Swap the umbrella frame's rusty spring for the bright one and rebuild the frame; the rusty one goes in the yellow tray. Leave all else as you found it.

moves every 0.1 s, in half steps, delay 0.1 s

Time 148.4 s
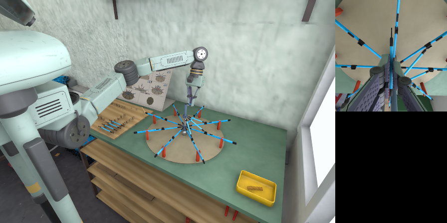C530 R531604450486596477585500447003e453558443

R492516482
R492508491
hold
hold
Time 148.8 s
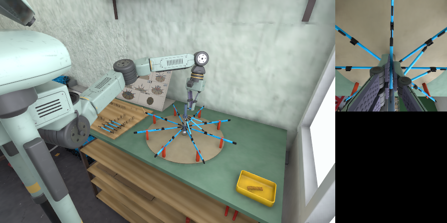C530 R530607447486596477585500447003e450558444

hold
R500510497500502500500
R498520493
R498526493
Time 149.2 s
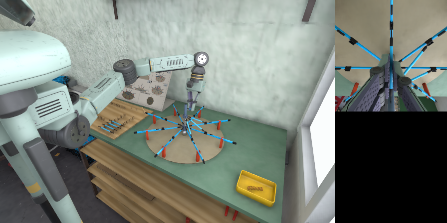C530 R530608446486596477584500446003e450558444

R497524495
R497524497
R497522497
R498518499
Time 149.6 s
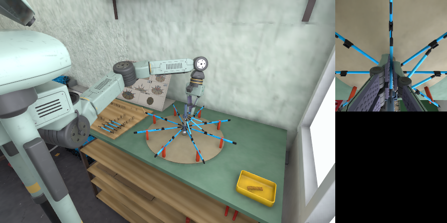C530 R529613445485596477584500446003e449561446

R500514500
R500512500
R501508498
hold
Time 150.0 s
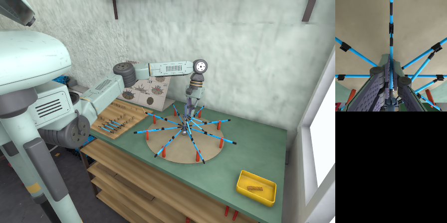C530 R529616445485596477584500446003e449562446

R500502500
hold
hold
hold
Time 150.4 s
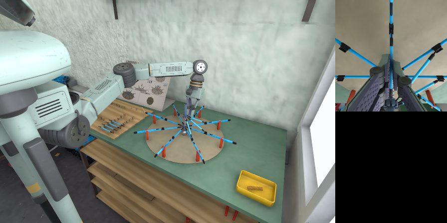C530 R529616445485596477584500446003e449562446

R500500500500500500510
R500500500500500500508
hold
hold
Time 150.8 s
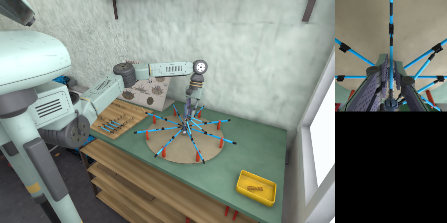C530 R529616445485596477584500446014e449562446

R500498500
R500488500
R502474501
R498458506500498500500
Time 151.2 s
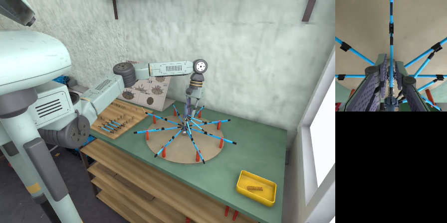C530 R529615445485596477584500446014e449562446

R491450511500494500500
R472464520504486498500
R448486526507476495500
R421502524510464495500
